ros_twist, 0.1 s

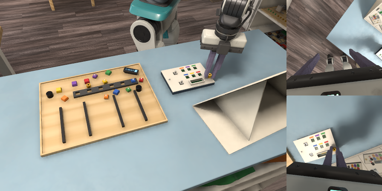R 351 -426 38, 0 0 -100, 96 28 0, 14. L 441 0 234, 0 0 -100, 0 -100 0, 128. Base. Camera 342 -1037 552, -25 60 -76, 91 41 3

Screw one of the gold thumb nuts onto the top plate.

right_twist: {linear: {x: 0.000, y: 0.000, z: 0.000}, angular: {x: 0.00, y: 0.01, z: -0.19}}
right_gripper: {position: 0.000}
left_twist: {linear: {x: 0.000, y: 0.000, z: 0.000}, angular: {x: 0.00, y: 0.00, z: 0.00}}
left_gripper: {position: 0.128}
cmd_vel: {linear: {x: 0.000, y: 0.000}, angular: {z: 0.00}}
